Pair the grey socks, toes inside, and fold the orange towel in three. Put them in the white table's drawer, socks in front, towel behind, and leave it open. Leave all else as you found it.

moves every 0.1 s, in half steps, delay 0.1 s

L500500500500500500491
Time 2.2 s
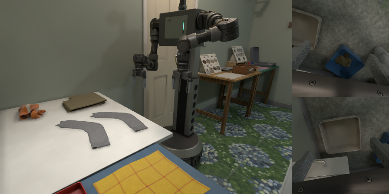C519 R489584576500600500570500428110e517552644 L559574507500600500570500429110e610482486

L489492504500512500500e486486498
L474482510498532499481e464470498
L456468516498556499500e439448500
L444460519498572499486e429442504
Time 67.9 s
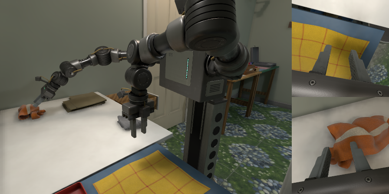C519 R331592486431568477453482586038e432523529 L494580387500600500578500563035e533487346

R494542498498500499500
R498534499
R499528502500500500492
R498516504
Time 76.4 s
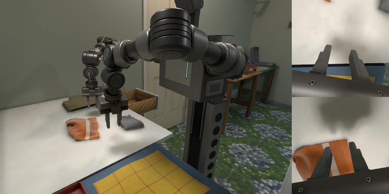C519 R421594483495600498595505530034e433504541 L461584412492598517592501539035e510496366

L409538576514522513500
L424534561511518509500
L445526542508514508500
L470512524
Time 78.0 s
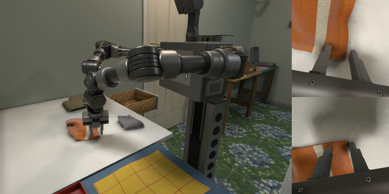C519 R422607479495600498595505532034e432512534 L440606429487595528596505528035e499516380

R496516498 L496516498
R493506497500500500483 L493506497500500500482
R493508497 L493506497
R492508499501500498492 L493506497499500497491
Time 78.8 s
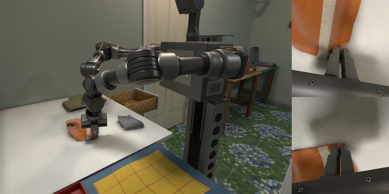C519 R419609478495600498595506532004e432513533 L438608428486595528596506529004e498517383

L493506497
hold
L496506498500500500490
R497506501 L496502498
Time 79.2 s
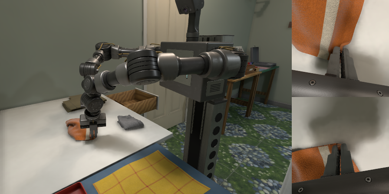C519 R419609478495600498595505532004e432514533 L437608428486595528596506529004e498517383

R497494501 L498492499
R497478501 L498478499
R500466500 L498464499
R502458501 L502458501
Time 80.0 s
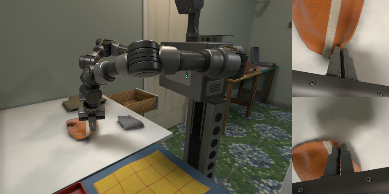C519 R418599478495600498595505532004e432506534 L437598428486595528596506529003e499510382

hold
hold
hold
R509474493499500502500 L512476492496496498500
R520446485498502504500 L527448483490490498500
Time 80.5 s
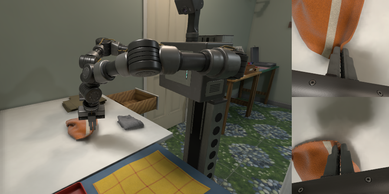C519 R418598478495600498595505532004e432505534 L437597428486595528596505529003e500508381

R532418477498504504500e512432492 L540418473484484497500
R540404473498504504500e519414486 L548404469482482497500
R542394472497504503500e527402488 L550396465482482497500
R542394474497504503500e532408492 L552396466482480497500
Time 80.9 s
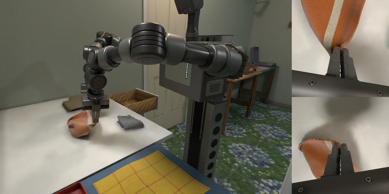C519 R425581473492600496595509529004e436489532 L445580422485598516592508538003e505492377

R540394473497504503500e537408490 L551394467482480497500
R537396475496504505500e541412490 L549394471484482497500
R536396476496504505500e543420492 L547394472486482498500e545412506
R535400478498504504500e542430494 L544398473487482501500e553406514
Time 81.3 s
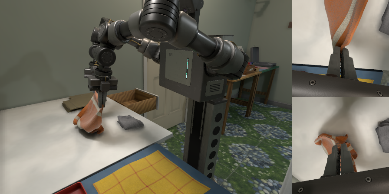C519 R433559467489599494596513526004e444471531 L455559416485599502586512549003e513474377

R533404479498504504500e551424493 L543404477488484502500e556410516
R529406482496504505500e554426497 L539406480493486501500e560414517
R529406484496504505500 L538408482495486502500e561424515
R529406484498504506500 L538406483495488502500e562432513
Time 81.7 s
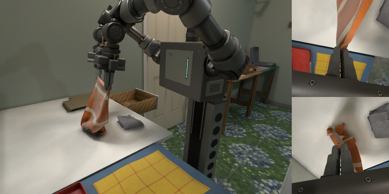C519 R440539463485599492596516523004e455457530 L464539411484599494581516557003e526457379

R528408486498504506500e562438498 L537408485497488503500e566434518
R526408485498504506500e566438498 L535408485498488506500e568438518
R525404487498502506500e564446499 L537406485498488506500
R527406488498502506500e555456498 L536408487498490506500e566450519
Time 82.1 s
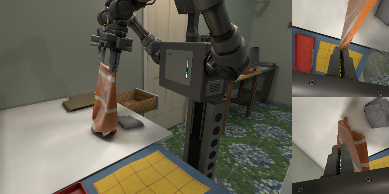C519 R445520460482598490596520521004e467445529 L471519409481598491575520563003e540444382

R522420490e547464496 L529420488498490504500e561454526
R514438493498502504500e539474495 L521438492498492504500e549466523
R506466496 L511466494
R500490500499502502500
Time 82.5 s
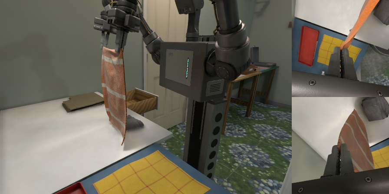C519 R450504458479597489595523520004e475439528 L477504407478597489570523567003e550437386

R496502500
hold
hold
hold
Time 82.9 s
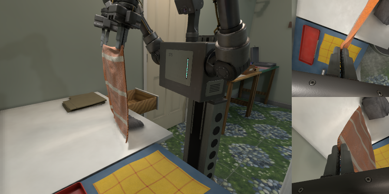C519 R450504458479597488595523519004e475439528 L477503406478597489570523567003e550437386

hold
hold
hold
hold
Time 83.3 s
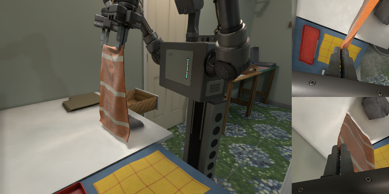C519 R450504458479597488595523519004e475439529 L477503407478597489570523567003e550437386

hold
hold
hold
hold
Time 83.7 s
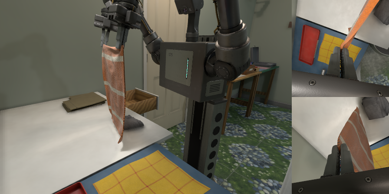C519 R450504458479597488595523519004e475439528 L477503407478597489570523567003e550437386

hold
hold
hold
hold
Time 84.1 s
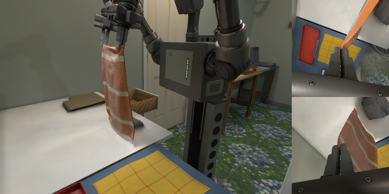C519 R450504458479597488595523519004e475439528 L477503407478597489570523567003e550437386

hold
hold
hold
hold
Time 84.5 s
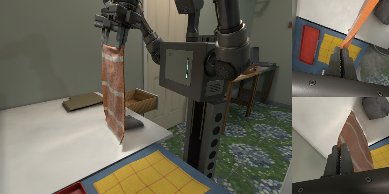C519 R450504458479597488595523519004e475439528 L477503407478597489570523567003e550437386

hold
hold
hold
hold
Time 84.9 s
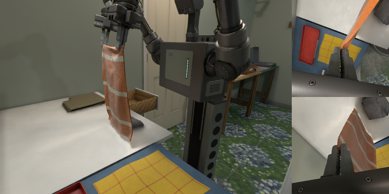C519 R450504458479597488595523519004e475439528 L477503407478597489570523567003e550437386

hold
hold
hold
hold
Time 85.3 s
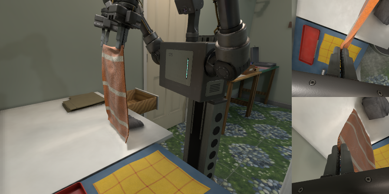C519 R450504458479597488595523519004e475439528 L477503407478597489570523567003e550437386

hold
hold
hold
hold
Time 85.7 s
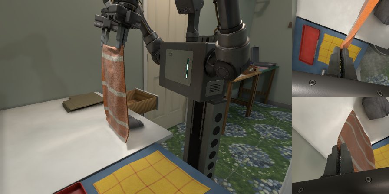C519 R450504458479597488595523519004e475439528 L477503407478597489570523567003e550437386

hold
hold
hold
hold
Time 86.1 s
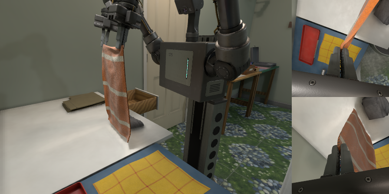C519 R450504458479597488595523519004e475439528 L477503407478597489570523567003e550437386

hold
hold
hold
hold
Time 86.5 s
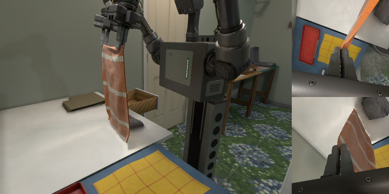C519 R450504458479597488595523519004e475439528 L477503407478597489570523567003e550437386

hold
hold
hold
hold
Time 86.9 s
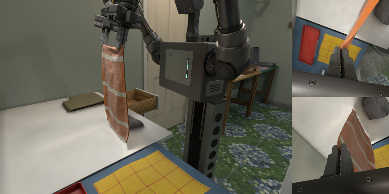C519 R450504458479597488595523519004e475439528 L477503407478597489570523567003e550437386

hold
hold
hold
hold
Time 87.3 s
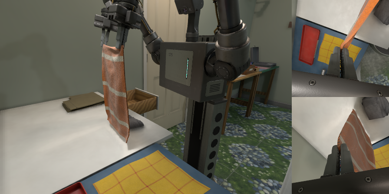C519 R450504458479597488595523519004e475439528 L477503407478597489570523567003e550437386

hold
hold
hold
hold
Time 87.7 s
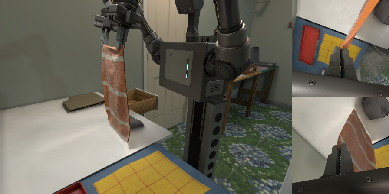C519 R450504458479597488595523519004e475439528 L477503407478597489570523567003e550437386

hold
hold
hold
hold
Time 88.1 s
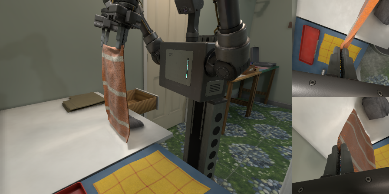C519 R450504458479597488595523519004e475439528 L477503407478597489570523567003e550437386

hold
hold
R479524493498498504500 L481524489497500503500
R461546483499496508500 L463546480495502507500
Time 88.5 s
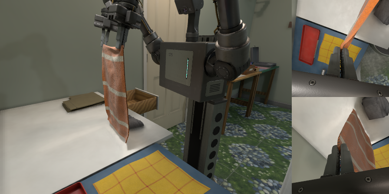C519 R449505457478597488595524519004e474440528 L476504406478597489570524567003e549438386

R443566476498496510500 L445566470492504508500
R434574472497496512500 L439574465492506509500
R432580471496494515500e455538478 L435582463488508512500
R433584469496492520500e456540475 L435584463487508514500
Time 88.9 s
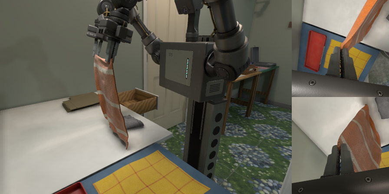C519 R437519451471595485592532522004e466446524 L464518400471594485571532563003e540444381

R433586469495492522500e456544470 L435586463485508515500
R431588468496492520500e457548468 L434588461485506515500
R428588469496494520500 L433588463487506516500
R428588469495494522500 L433588463487508516500
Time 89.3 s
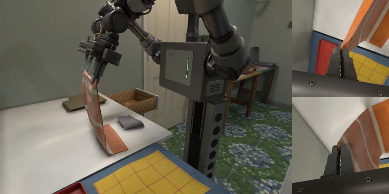C519 R424536444460589480586544526004e457456517 L451536392461589478570545556003e529454379

R430586470495492522500 L433586463485508515500
R431586468496492520500 L435588463485508515500
R430586470496492520500e454580471 L435586463485508515500e447580482
R430586470495494522500e455584474 L435586463485508515500e448594473
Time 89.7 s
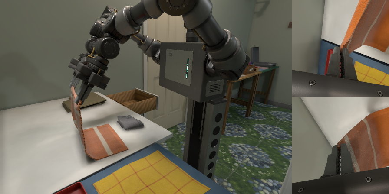C519 R410553437449582475577556529004e449470510 L437553385450582473568556547003e519468376

R430588470495494522500e460586476 L433588463485508515500e452600475
R430586470495492522500e460596481 L433588463485508515500e457596484
R432586471496492520500e464598482 L435588463485508515500e463602484
R433584473496494520500e470600485 L436584466487506516500e469600487
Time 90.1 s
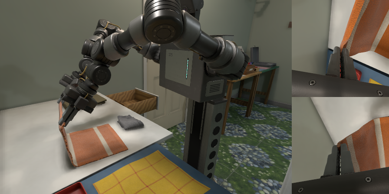C519 R396570430440574469568567530004e441488505 L423570378441574468564567538003e510487372

R442574477497494518500e476592490 L445572470487506514500e478594486
R455558483497496516500 L459558474488504512500e484576491
R475532493 L478534484e493544495
R491512501
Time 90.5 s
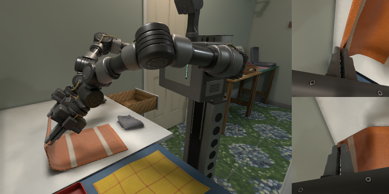C519 R387582425435567466560574531004e438501503 L414582373435567466560574532003e506502370

hold
hold
hold
hold
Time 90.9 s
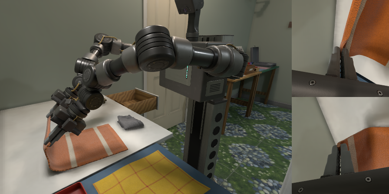C519 R387581425435567465560574531004e438502503 L414581374434567466559574531003e506502370

R498504506
hold
hold
hold
